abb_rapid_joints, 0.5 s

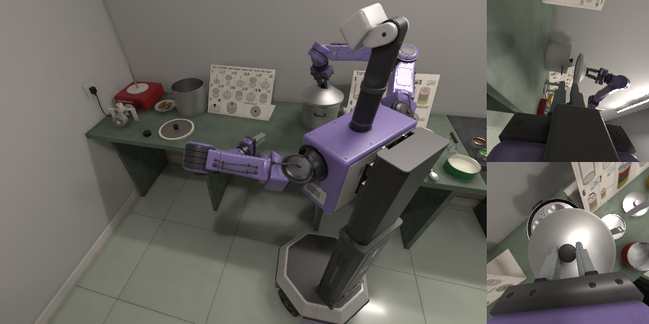R joints 131 54 64 108 40 136 71, 486 -327 281, 9 -45 -89, -98 -21 0, 31. L joints 111 51 31 113 -133 54 93, 470 74 141, 26 -96 -1, 0 -1 100, 13. Torso joints 696. Base. Camera -289 617 871, 63 -36 -69, -54 -84 -6
T_ROB_R: MoveAbsJ [131.0,53.9,63.6,107.5,40.3,136.1,71.4], vmax, fine, tool0;
T_ROB_R: g_MoveTo 31.0;
T_ROB_L: MoveAbsJ [110.7,50.8,31.1,113.4,-132.8,53.8,92.7], vmax, fine, tool0;
T_ROB_L: g_MoveTo 12.7;
Set_torso [696.2];
Set_base [0.0,0.0,0.0];

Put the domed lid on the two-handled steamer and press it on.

T_ROB_R: MoveAbsJ [126.6,55.1,61.6,94.5,39.0,126.5,64.7], vmax, fine, tool0;
T_ROB_R: g_MoveTo 0.4;
T_ROB_L: MoveAbsJ [110.7,50.9,31.0,113.5,-132.9,53.9,92.7], vmax, fine, tool0;
